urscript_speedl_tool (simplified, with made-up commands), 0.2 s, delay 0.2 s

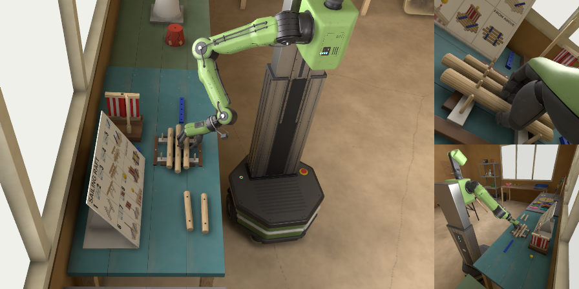R -2 1446 1362, -27 96 -3, -96 -27 -3, 23, tips 15 28 124, 24 65 125, 6 65 125, -10 43 56. Base. Camera 1482, 6 72 69, 100 -8 0

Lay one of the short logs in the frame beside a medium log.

speedl(in_tool([0.002, 0.004, -0.030, -0.04, -0.01, 0.00]), a=5)
rq_move(187)
set_thumb([0.000, 0.000, 0.000])
set_index([0.000, 0.000, 0.000])
set_middle([0.000, 0.000, 0.000])
set_ring([0.000, 0.000, 0.000])
set_base([0.000, 0.000, 0.00])
